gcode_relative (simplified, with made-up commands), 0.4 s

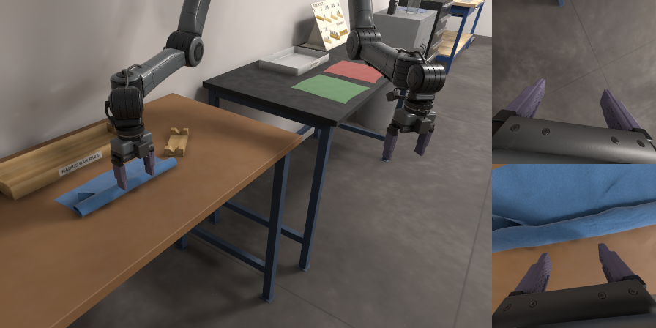R 459 -533 933, 0 0 -100, -61 79 0, 80. L 586 184 999, 0 0 -100, 0 100 0, 94. Camera 1323 -497 1489, -81 25 -52, 27 96 4

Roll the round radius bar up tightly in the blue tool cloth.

T1 G91 G1 X1.4 Y0.6 Z-6.6
T2 G91 G1 X0.0 Y-0.1 Z0.0
